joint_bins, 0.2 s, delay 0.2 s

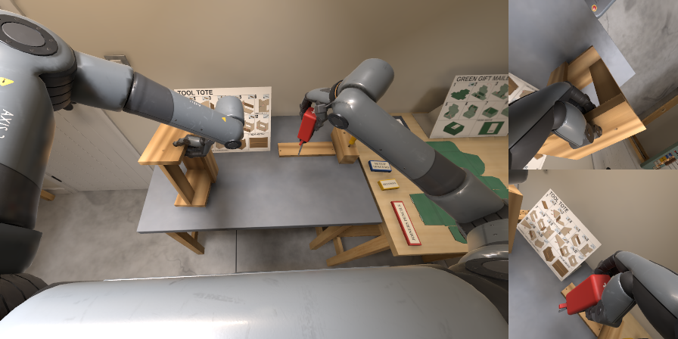R joints 22 55 -25 126 42 -76 35, 554 -193 360, 2 0 -100, 96 28 2, 35, tips 7 20 122, 26 71 124, 6 72 124, -14 43 56. L joints 97 36 -118 100 83 -90 -14, 523 222 297, 9 99 -14, 1 14 99, 10, tips 16 -35 123, 25 -60 124, 6 -63 124, -14 -65 121. Torso joints 922. Base. Head -2 58. Camera 119 -2 783, 53 -2 -85, -4 -100 0

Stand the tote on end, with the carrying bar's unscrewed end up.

127 129 129 131 127 127 129 54 128 128 128 128 128 128 128 128 128 128 128 128 125 116 128 120 130 120 132 0 128 128 128 128 128 128 128 128 128 128 128 128 128 128 128 128 128 128
